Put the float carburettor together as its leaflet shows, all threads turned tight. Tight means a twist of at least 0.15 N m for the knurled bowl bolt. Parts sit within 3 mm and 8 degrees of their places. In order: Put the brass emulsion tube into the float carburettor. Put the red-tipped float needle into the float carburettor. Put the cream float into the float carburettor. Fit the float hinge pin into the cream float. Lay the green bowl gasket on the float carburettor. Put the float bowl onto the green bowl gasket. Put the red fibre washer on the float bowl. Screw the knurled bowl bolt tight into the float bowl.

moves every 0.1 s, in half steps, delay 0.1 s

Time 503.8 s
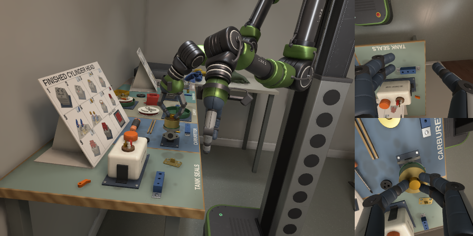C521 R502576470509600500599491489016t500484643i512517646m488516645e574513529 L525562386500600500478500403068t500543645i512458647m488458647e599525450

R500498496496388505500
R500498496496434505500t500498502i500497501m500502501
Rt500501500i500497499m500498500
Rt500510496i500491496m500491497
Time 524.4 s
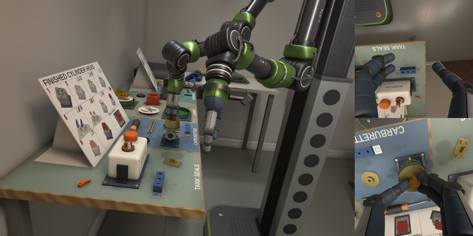C521 R502576470498600492486492401011t500484644i512513645m488512645e561499516 L525562386500600499478499403068t500543645i512458647m488458647e599525450

R505496498500660496500t500519491i500486494m500488495
R505496498499660497500
R504496495499660497500t500521491i500485494m500487495
R504496495499660497500
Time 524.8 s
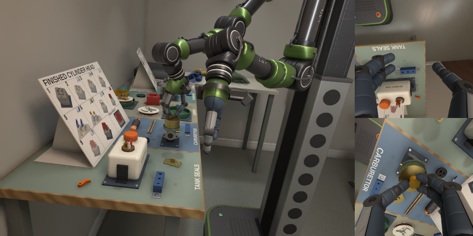C521 R503576470493600497412492453011t500484644i512513645m488511645e554494517 L525562386500600500478500403068t500543645i512458647m488458647e599525450

R502496494496660499500t500522489i500484493m500486494
R502496494496660499500
R500496496496660499500t500523488i500483492m500484492
R500496496496660499500
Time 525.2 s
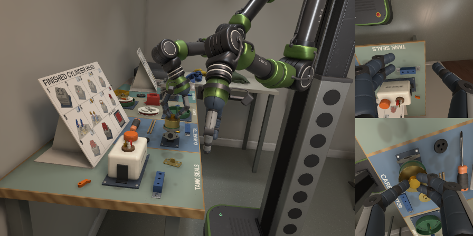C521 R503576470493600504406492534011t500485643i512513645m488512645e557501524 L525562386500600500478500403068t500543645i512458647m488458647e599525450

R498496495496660500500t500524488i500481492m500483492
R497496497496660500500
R497496497495660502500t500525487i500480491m500482492
R496496499495660502500t500526486m500481491
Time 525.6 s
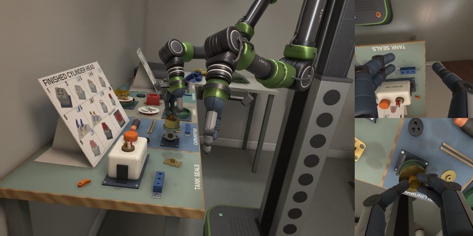C521 R503577469498600509463491592010t500485643i512513645m488511645e565510531 L525562386500600500478500403068t500543645i512458647m488458647e599525450

R496496499497658503500
R496496500497650503500t500527485i500479490m500480490
R498496499497612503500
R498496499t500528484i500478489m500479489
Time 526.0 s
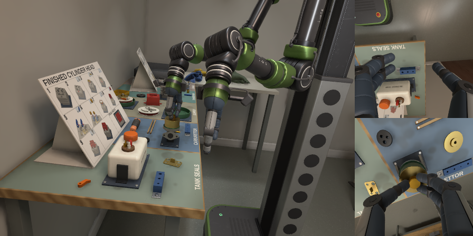C521 R502577469505600508542491590010t500485643i512513645m488512645e574515535 L525562385500600500478500403068t500543645i512458647m488458647e599525450

R500496500497530503500
hold
hold
hold
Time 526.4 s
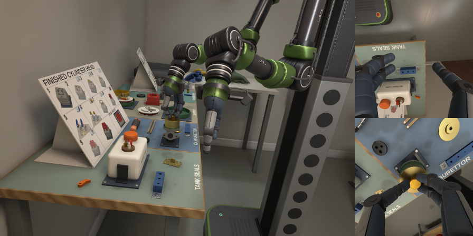C521 R502577469505600506559492580010t500486643i512512645m488513645e576516536 L525562386500600500478500403068t500543645i512458647m488458647e599525450

hold
Rt500521490i500483493m500482492
Rt500507497i500494498m500493498
Rt500499500i500501500m500501500
R503496499t500498500i500502500m500502500
R503496499t500497500i500503500m500502500
Rt500496500i500503500m500503500
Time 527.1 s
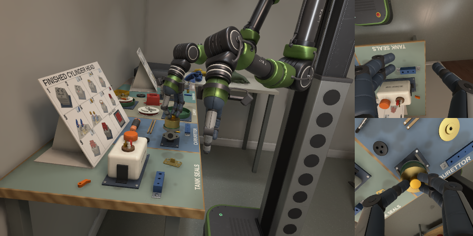C521 R502576469504600506559493580015t500484643i512515646m488516646e576516536 L525562386500600500478500403068t500543645i512458647m488458647e599525450

Rt500493501i500509500m500508500
Rt500494502i500509500m500508500
Rt500495502i500508500m500506500
Ri500503500m500502500
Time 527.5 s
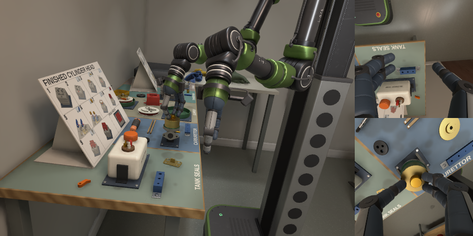C521 R502576469504600506559493580030t500477644i512524646m488523646e576516536 L525562386500600500478500403068t500543645i512458647m488458647e599525450

R501500503500492500500i500499500
R503500503500454500500t500499500i500499500
R503500503500408500500
R506498502500372500500t500499500
